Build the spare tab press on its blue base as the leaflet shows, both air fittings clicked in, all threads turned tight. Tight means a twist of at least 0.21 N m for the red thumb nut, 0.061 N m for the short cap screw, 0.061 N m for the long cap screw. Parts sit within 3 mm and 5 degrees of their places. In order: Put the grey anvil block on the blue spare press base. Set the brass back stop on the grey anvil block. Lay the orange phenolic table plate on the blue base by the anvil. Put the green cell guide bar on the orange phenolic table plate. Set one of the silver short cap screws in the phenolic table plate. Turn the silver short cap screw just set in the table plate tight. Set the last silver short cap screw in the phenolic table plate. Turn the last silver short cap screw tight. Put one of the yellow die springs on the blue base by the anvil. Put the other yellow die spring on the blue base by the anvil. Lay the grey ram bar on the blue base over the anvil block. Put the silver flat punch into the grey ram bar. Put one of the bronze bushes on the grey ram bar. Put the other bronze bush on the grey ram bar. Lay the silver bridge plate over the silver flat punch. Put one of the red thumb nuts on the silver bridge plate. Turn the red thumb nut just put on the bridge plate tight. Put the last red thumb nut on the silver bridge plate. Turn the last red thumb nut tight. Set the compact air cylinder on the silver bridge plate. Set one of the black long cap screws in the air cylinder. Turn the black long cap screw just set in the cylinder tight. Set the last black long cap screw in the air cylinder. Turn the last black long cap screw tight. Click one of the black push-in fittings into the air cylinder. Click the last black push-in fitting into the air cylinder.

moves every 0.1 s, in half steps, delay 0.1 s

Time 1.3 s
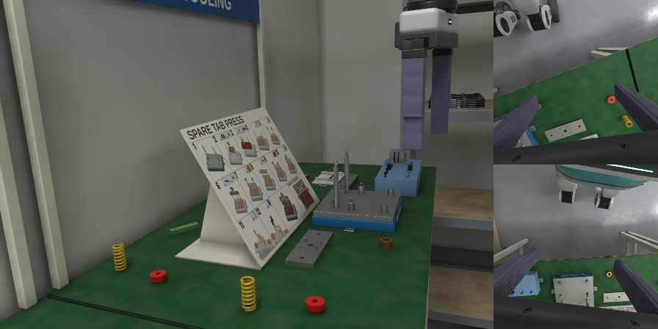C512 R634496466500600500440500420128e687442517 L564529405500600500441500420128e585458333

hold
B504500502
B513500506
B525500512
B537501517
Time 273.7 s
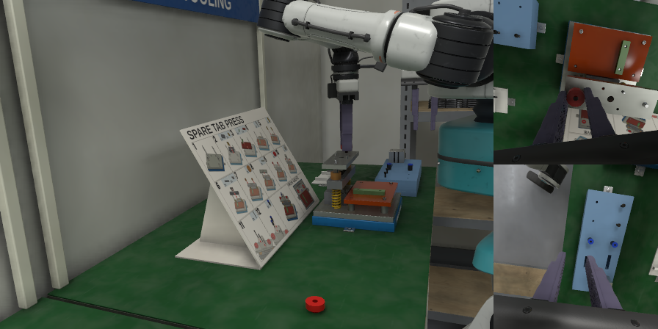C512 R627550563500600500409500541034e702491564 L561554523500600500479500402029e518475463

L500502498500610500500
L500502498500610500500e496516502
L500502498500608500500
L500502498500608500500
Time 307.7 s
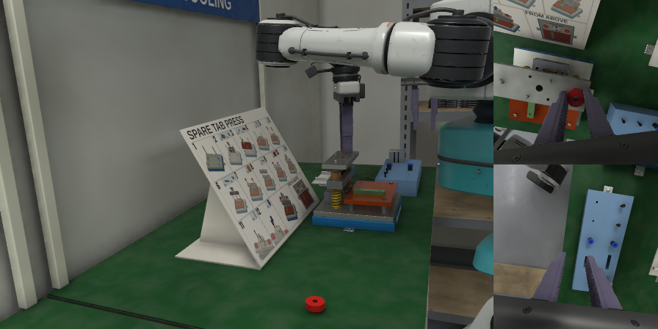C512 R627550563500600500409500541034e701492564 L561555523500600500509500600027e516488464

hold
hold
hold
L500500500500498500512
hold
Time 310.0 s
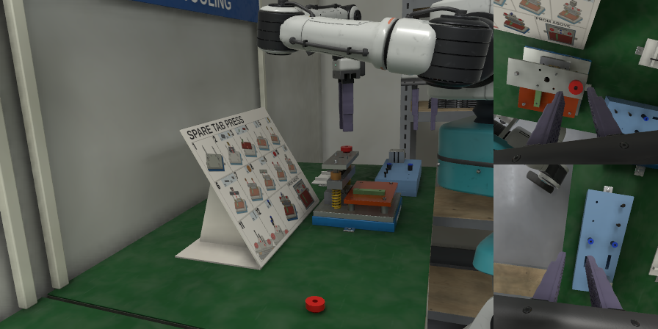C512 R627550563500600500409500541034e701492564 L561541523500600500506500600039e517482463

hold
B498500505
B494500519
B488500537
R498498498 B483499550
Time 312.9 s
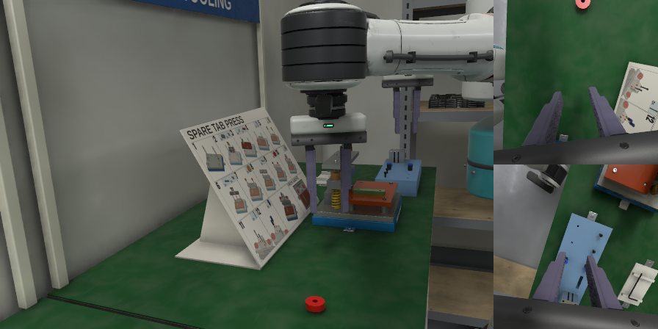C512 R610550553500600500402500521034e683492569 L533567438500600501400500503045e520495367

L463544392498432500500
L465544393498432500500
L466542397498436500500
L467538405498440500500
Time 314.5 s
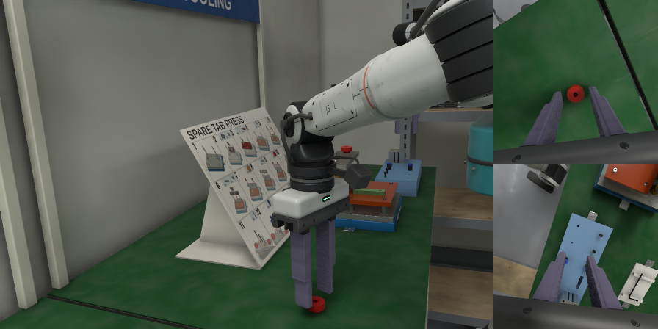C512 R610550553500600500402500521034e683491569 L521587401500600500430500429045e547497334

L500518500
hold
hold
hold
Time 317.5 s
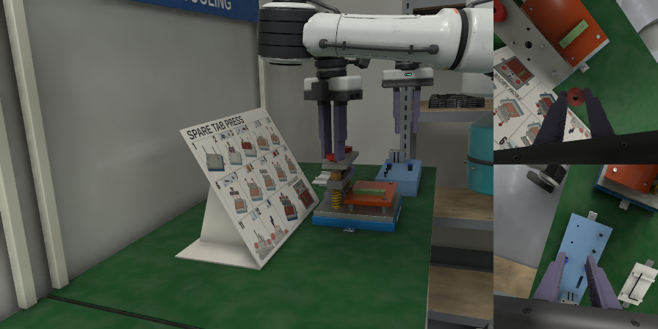C512 R610550553500600500402500521034e683491569 L545550486500600499559499419028e516487417

L511510539502482500500
L502512516502492500500
L498508504
hold
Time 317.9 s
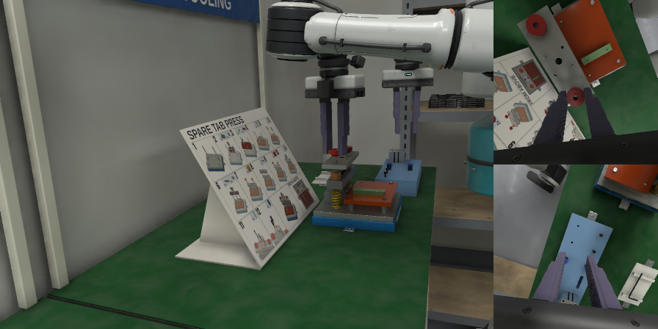C512 R610550553500600500402500521034e683491569 L548551495500600499572500430028e519486426

hold
hold
L502502498
L502506498
L502508498
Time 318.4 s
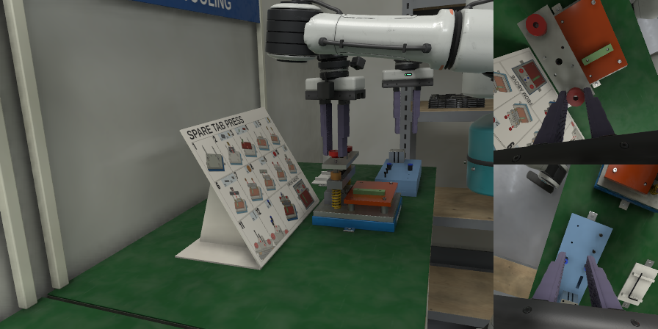C512 R610550553500600500402500521034e683491569 L548551495500600500572500430028e519486426

L500508500
L500508500
L500508500
hold
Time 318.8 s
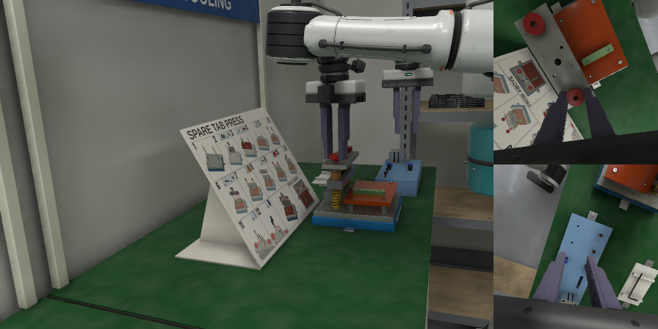C512 R610550553500600500402500521034e683491569 L548553495500600500572500430028e519487426

hold
L500504500500546500500
L500504500500590500500
L500504500500608500500e500506502
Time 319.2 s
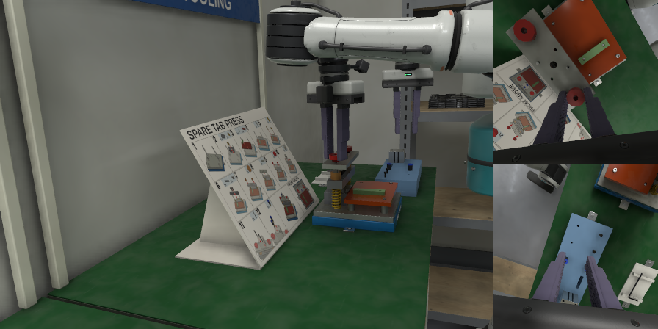C512 R610550552500600500402500521034e683491569 L548553495500600500554500416028e519488426

L500504500500610500500
L500504500500610500500
L500504500500610500500
L500504500500608500500e500506502
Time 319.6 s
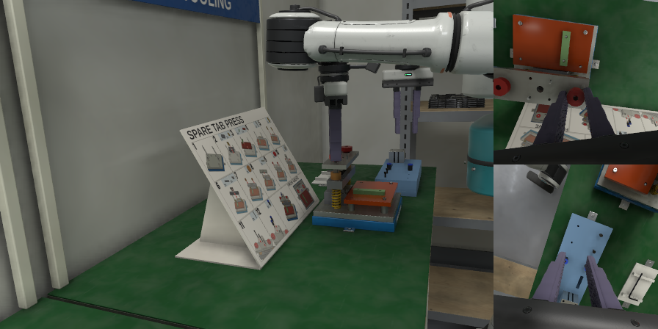C512 R610550553500600500402500521034e683491569 L548553495500600500475500403028e519489426

L500504498500608500500
L500504498500610500500
L500504498498610500500e500506502
L500504498498610500500
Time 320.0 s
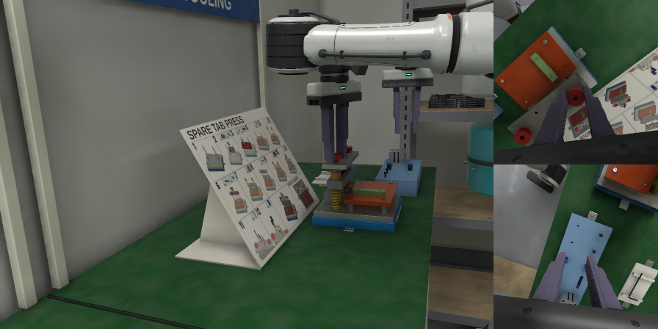C512 R610550553500600500402500521034e683491569 L548553495500600500412500452028e519491426

L500504498500610500500
L500504498500610500500e500502500
L500504498498610500500
L500504498498610502500
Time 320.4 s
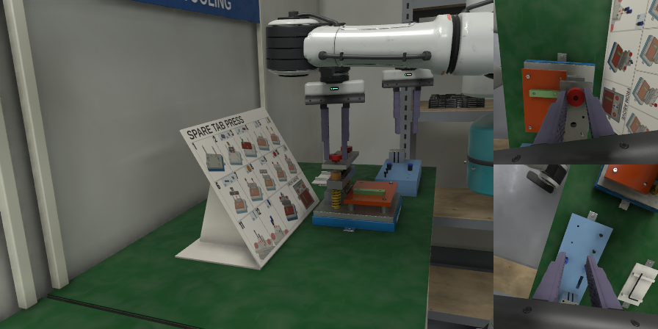C512 R610550552500600500402500521034e683491569 L549553495500600500405500531028e519492426

L500504500500608500500
L500502500500608500500e500500500
L500502500500610500500
L500502500500610500500
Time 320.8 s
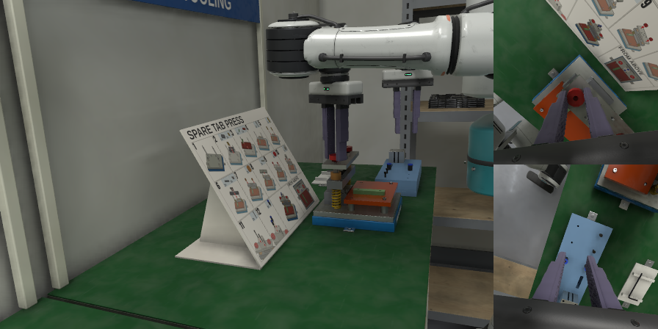C512 R610550552500600500402500521034e683491569 L548553495500600500458500591027e519492427

L500502500500608500500
L500504500500608500500
L500504500500608500500e500500500
L500504500500608500500
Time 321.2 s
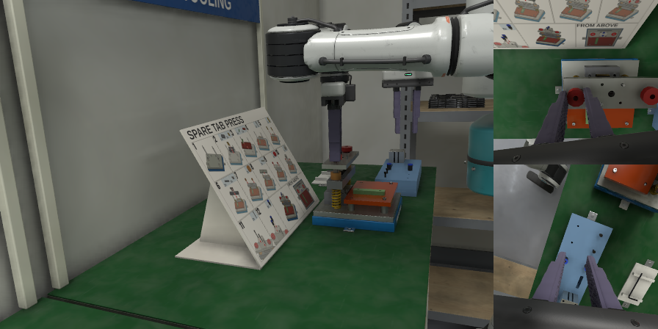C512 R610550552500600500402500521034e683491569 L549554495500600500538500593027e519494427

L500504500500608500500
L500504500500610500500
L500504500500610500500e500504500
L500504500500608500500
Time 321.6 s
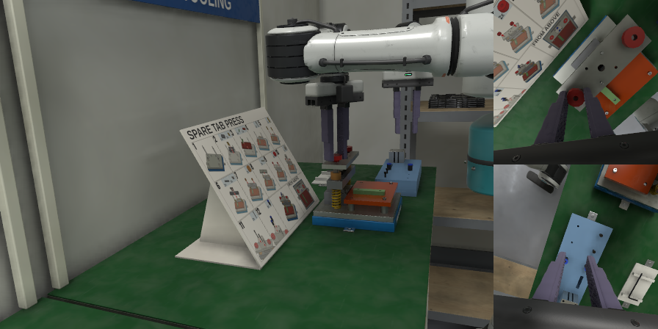C512 R610550552500600500402500521034e683491569 L549554495500600500594500535027e519494427

L500504500500600500500
L500504500500562500500
L500502500500522500500
hold
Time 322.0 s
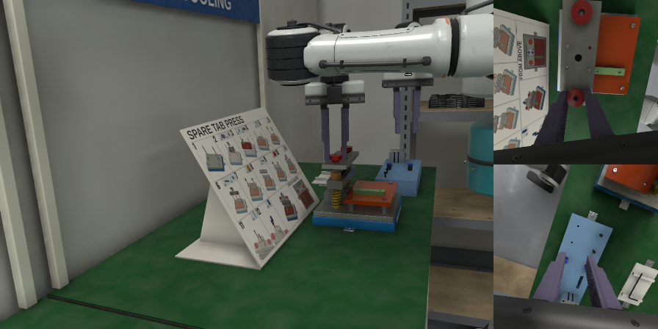C512 R610550552500600500402500521034e683491569 L549554495500600500598500478027e519495427

hold
L500504500500500500510
hold
hold
L500502500
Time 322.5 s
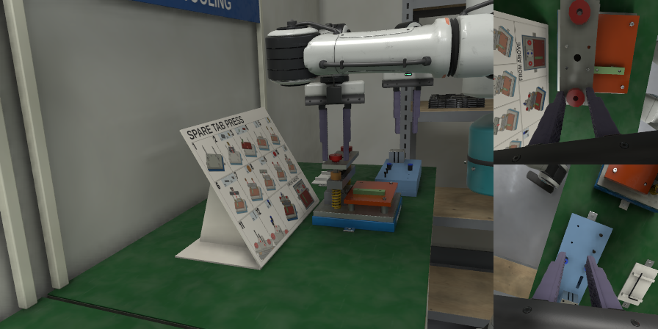C512 R610550553500600500402500521034e683491569 L549554495500600500597500477037e519495427

L500498500500492500500
L500498500500454500500e500490498
L500500500500412500500
L500500500500394500500
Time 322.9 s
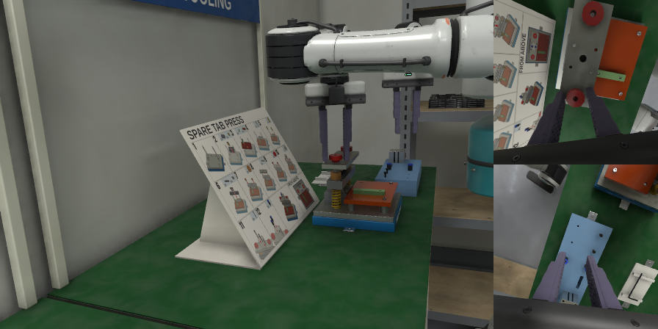C512 R610550553500600500402500521034e683491569 L549554495500600500600500501037e519494427

L500500500502392500500
L500500500500390500500
L500500500500390500500e500492500
L500500500500392500500
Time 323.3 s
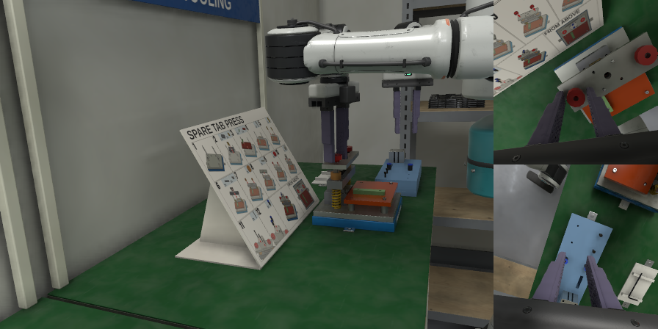C512 R610550553500600500402500521034e683492569 L549554495500600500567500574037e519495426

L498500500500392500500
L500500500500390500500
L500500500500390500500e500490498
L500500500500392500500
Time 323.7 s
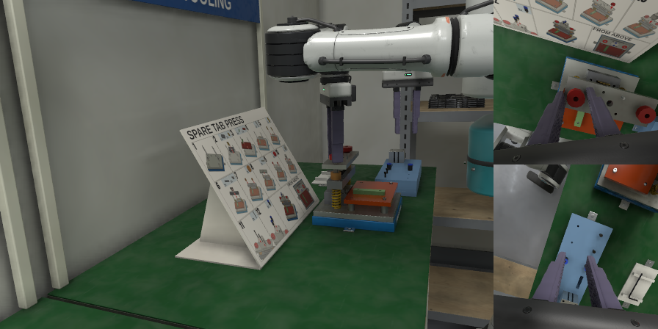C512 R610550553500600500402500521034e683491569 L549554495500600500491500600037e519494426

L500500500500392500500
L500500500500390500500
L500500500500390498500
L500500500500392498500e500496500
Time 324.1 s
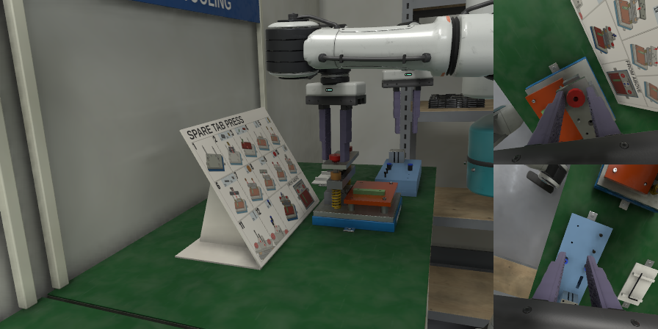C512 R610550553500600500402500521034e683491569 L548554495499600500421499561037e519493426

L500500500500392500500
L500500500500390500500
L500500500500390500500e500492498
L500500500500390500500
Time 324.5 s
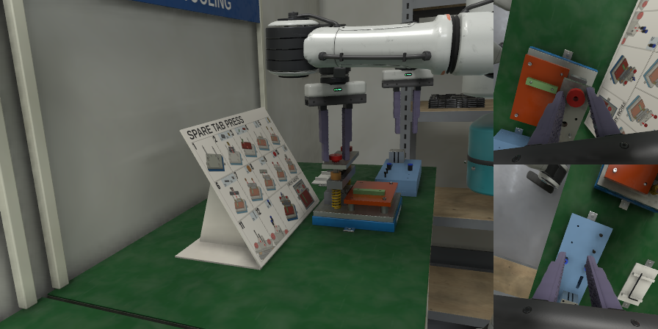C512 R610550553500600500402500521034e683491569 L549554495500600500402500483037e519492426

L500500500500392498500
L502500500500392498500
L500500500500390500500e500492498
L500500500500390500500
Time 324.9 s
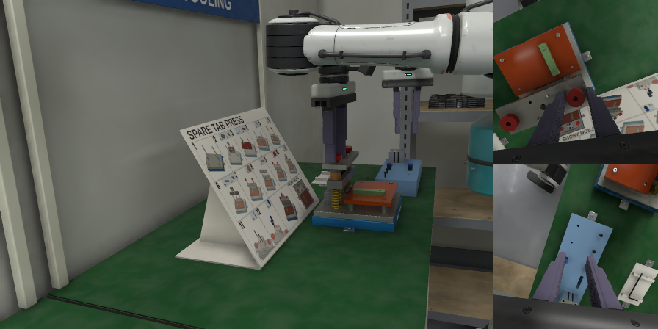C512 R610550553500600500402500521034e683491569 L549554495500600500446500416037e519491426

L500500500500392500500
L500500500500392500500e500494498
L500500500500390500500
L500500500500390500500e500490496
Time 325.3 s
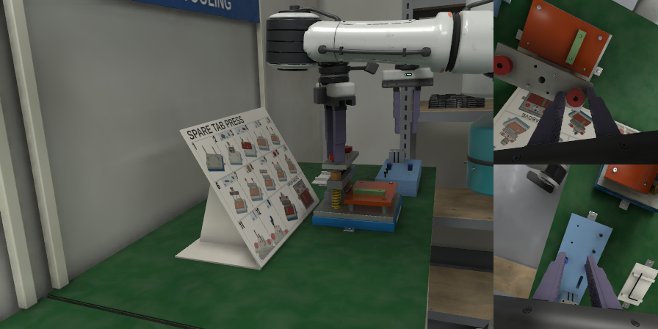C512 R610550553500600500402500521034e683491569 L548554495500600500525500403037e519489426

L500500500502398500500
L500500500502438500500
L500500500500478500500
hold
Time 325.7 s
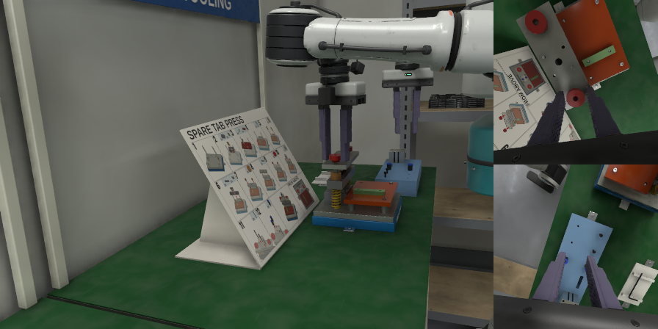C512 R610550553500600500402500521034e683491569 L548554495500600500575500434037e519488426

hold
L500500500500502500463
hold
hold
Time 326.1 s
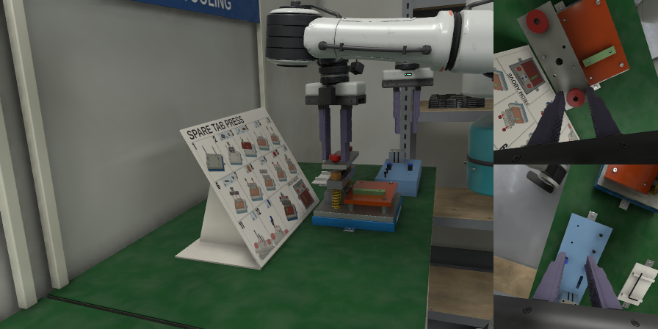C512 R610550553500600500402500521034e683491569 L549554495500600500575500434033e519488426

hold
L500500500500508500500
L500500500500546500500
L500500500500586500500
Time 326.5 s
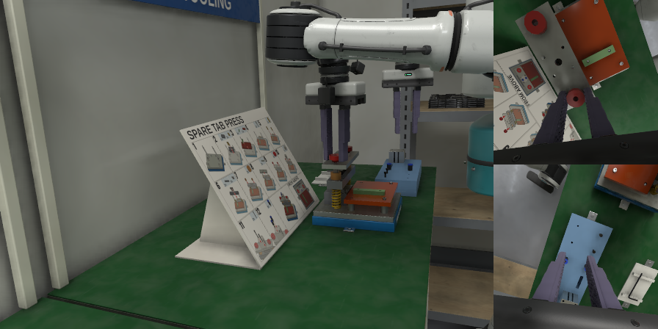C512 R610550553500600500402500521034e683491569 L549554495500600500570500429029e519488426

L500500500500606500500e500502500
L500500500500610500500
L500500500500608500500
L500500500500608500500
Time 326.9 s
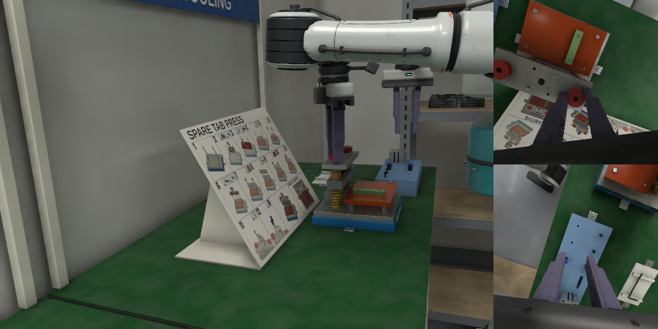C512 R610550553500600500402500521034e683491569 L549554495500600500499500400029e519489426

L500500500500610500500e500500500
L500500500500610500500
L500500500500610502500
L500500500500610502500
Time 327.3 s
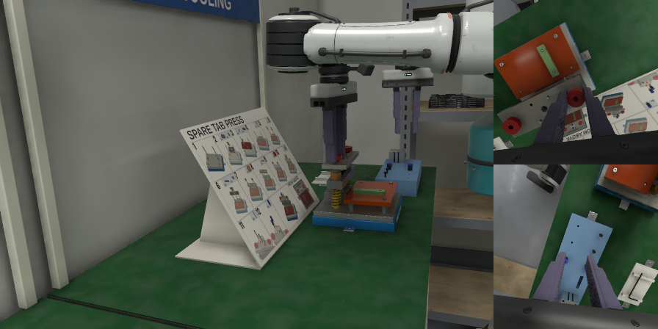C512 R610550553500600500402500521034e683491569 L549554495500600500426500433029e519490426

L500500500500610500500
L500500500500608500500e500500500
L500500500500608502500
L500500500500610502500
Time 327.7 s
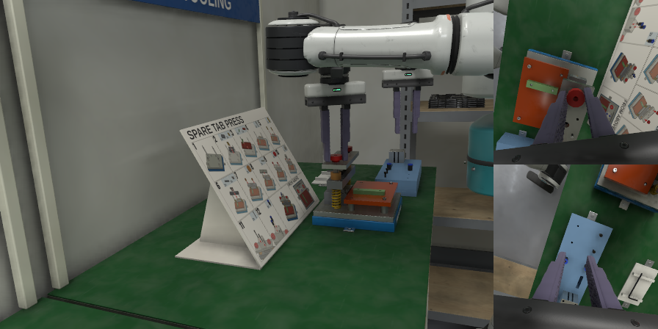C512 R610550553500600500402500521034e683491569 L549554495500600500400500509029e519492426

L500498500500610502500
L500498500500610502500
L500498500500610502500e500498500
L500498500500610502500
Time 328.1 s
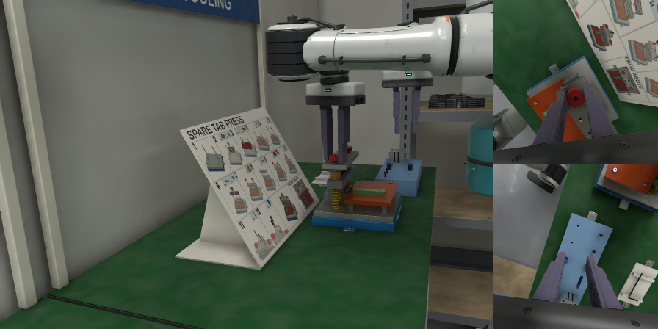C512 R610550553500600500402500521034e683491569 L549554495500600500440500580029e519493426

L500498500500610502500
L500498500500610500500
L500498500502608500500e500496498
L500498500502608500500
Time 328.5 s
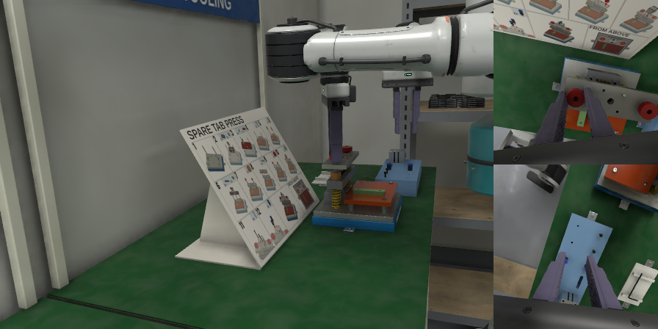C512 R610550553500600500402500521034e683491569 L548554495500600500518500598029e519494427

L500498500500610500500
L500498500500610500500
L500498500500610500500
L500498500500610500500e500498500
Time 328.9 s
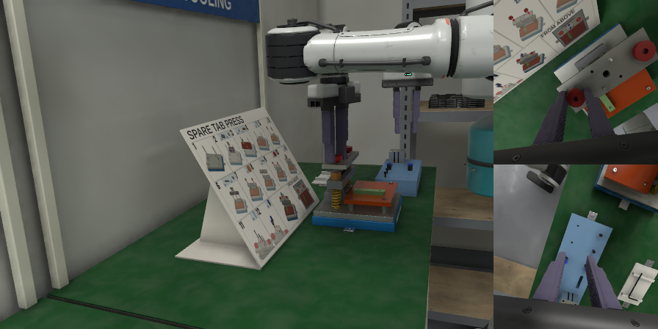C512 R610550553500600500402500521034e683491569 L549554495500600500585500553029e519494427

L500498500500608500500
L500498500500602500500
L500498500500564500500
L500498500500522500500
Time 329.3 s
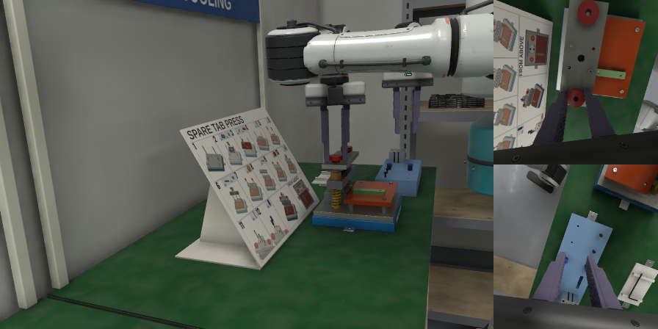C512 R610550553500600500402500521034e683491569 L549554495500600500598500480029e519495427

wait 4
L500496500
hold
hold
L500496500500500500510
L500496500500500500508
hold
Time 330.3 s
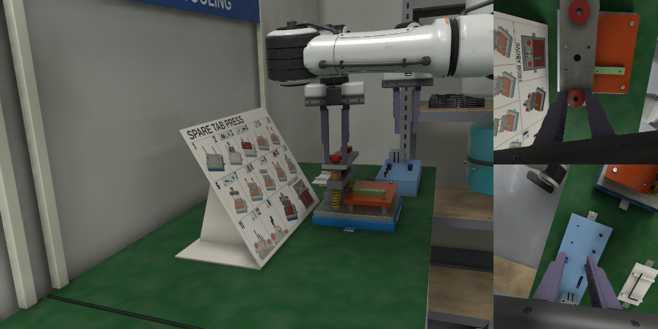C512 R610550553500600500402500521034e683491569 L549554495500600500597500476030e519495427

hold
L500502498500476500500
L500502500500432500500e500496500
L500500500500400500500
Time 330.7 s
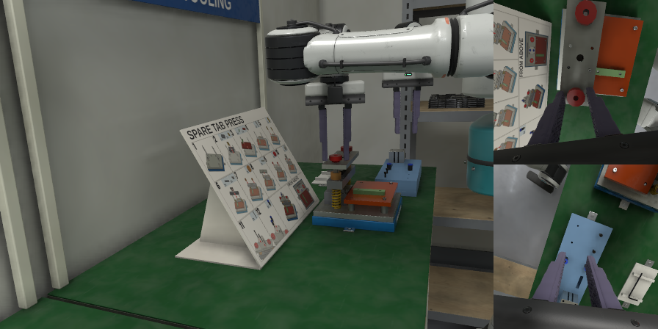C512 R610550553500600500402500521034e683491569 L548554495500600500600500491037e519495427

L500500500500392500500
L500500500500392500500e500492498
L500500500500390500500
L500500500500390500500
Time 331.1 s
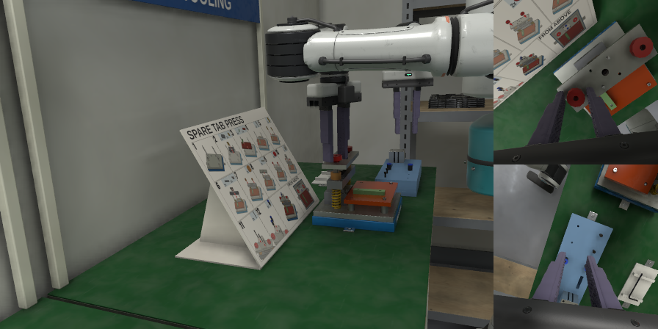C512 R610550553500600500402500521034e683491569 L548554495500600500575500566037e519494427

L500500500500390500500
L500500500500390500500
L500500500500392500500e500494500
L500500500500392500500
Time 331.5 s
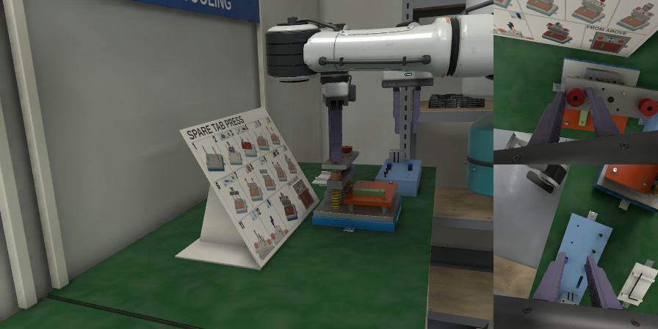C512 R610550553500600500402500521034e683491569 L548554495500600500502500600037e519494427

L500500500500390500500
L500500500500390500500e500492498
L500500500500390500500
L500500498500392500500
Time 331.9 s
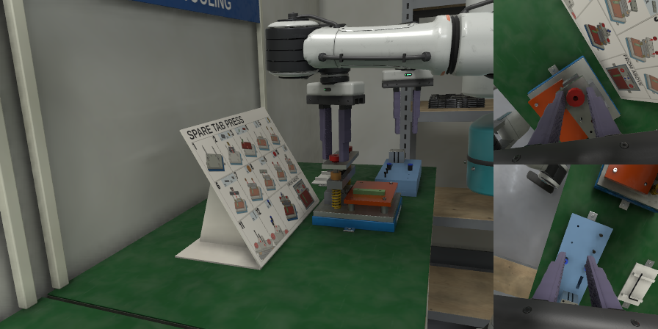C512 R610550553500600500402500521034e683491569 L548554495500600500428500569037e519492426

L500500498500392500500
L500500500500390498500e500492498
L500500500500390498500
L500498500500390500500
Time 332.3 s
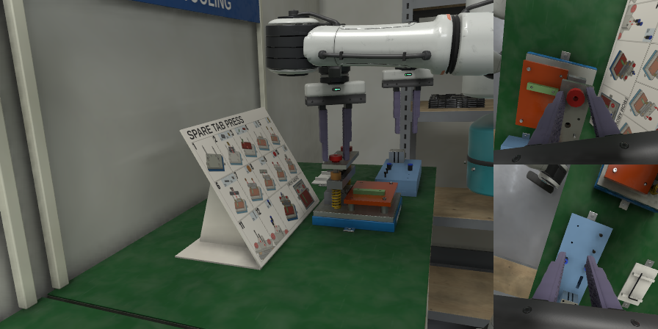C512 R610550553500600500402500521034e683491569 L548554495500600500400500493037e519491426

L500500500500390500500
L500500502500392500500
L500500500500392498500e500492498
L500500500500390498500
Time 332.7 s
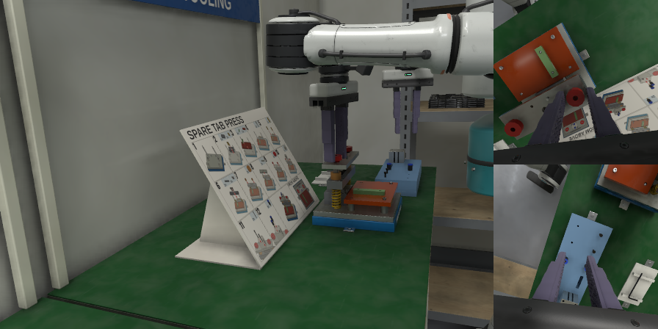C512 R610550553500600500402500521034e683491569 L548554495500600500437500422037e519491426

L500500500500390500500
L500500500500392500500e500494498
L500500500500392500500
L500500500500390500500
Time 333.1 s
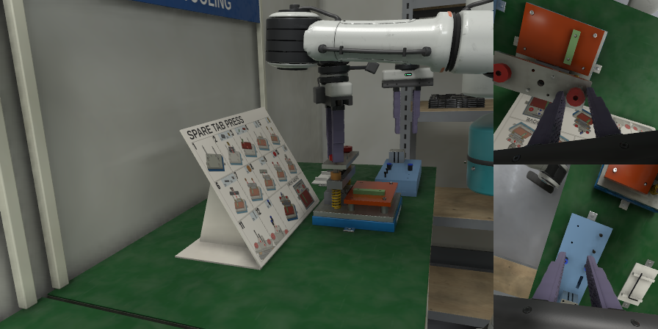C512 R610550553500600500402500521034e683491569 L548554495500600500515500401037e519489426

L502500500500390500500e500490496
L500500500500416500500
L500500500500460500500
hold
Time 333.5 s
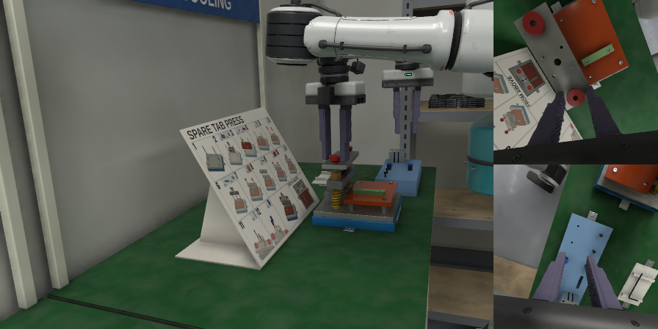C512 R610550553500600500402500521034e683491569 L548554495500600500574500433037e519488426

hold
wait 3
L500502500
hold
hold
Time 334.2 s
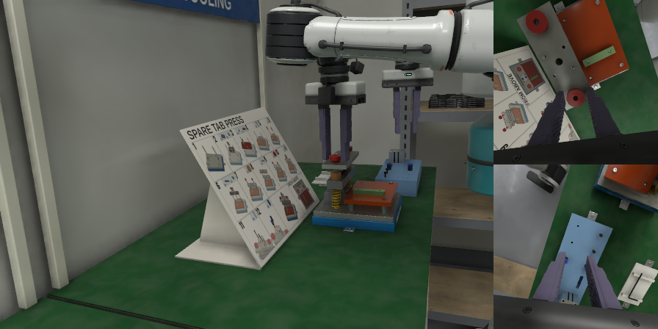C512 R610550553500600500402500521034e683491569 L549554495500600500575500434037e519488426

hold
L500500500500500500463
hold
hold
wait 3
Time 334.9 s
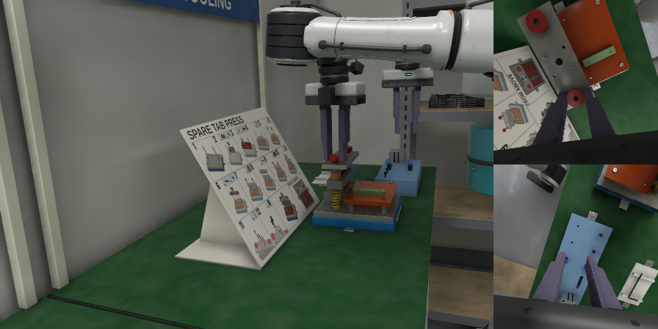C512 R610550553500600500402500521034e683491569 L549554495500600500575500434028e519488426

L500500500500524500500
L500500500500568500500
L500500500500598500500
L500500500500608500500e500500500
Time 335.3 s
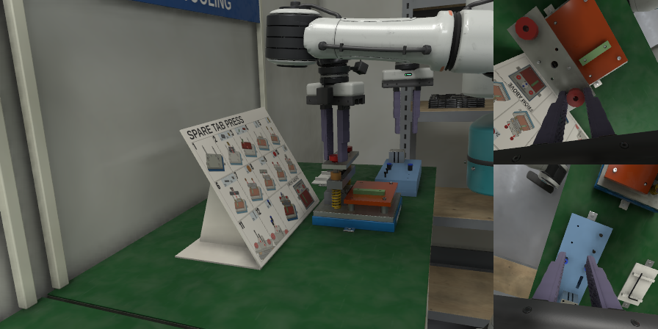C512 R610550553500600500402500521034e683491569 L549554495500600500557500418028e519488426

L500500500500608500500
L500500500500608500500
L500500500500610500500
L500500500500610500500
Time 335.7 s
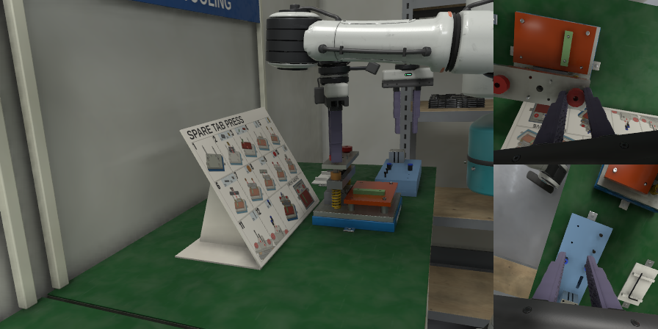C512 R610550553500600500402500521034e683491569 L549554495500600500479500402028e519490426

L500500500500610500500e500500500
L500500500500608500500
L500500500500608500500
L500500500500610500500
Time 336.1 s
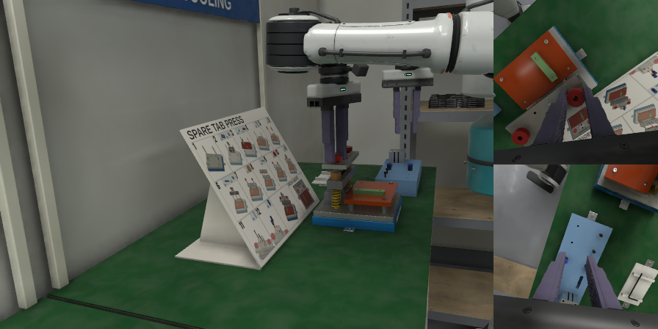C512 R610550553500600500402500521034e683491569 L549554495500600500414500449028e519491426

L500500500500610500500
L500500500500610500500e500500500
L500500500500608500500
L500500500500608500500
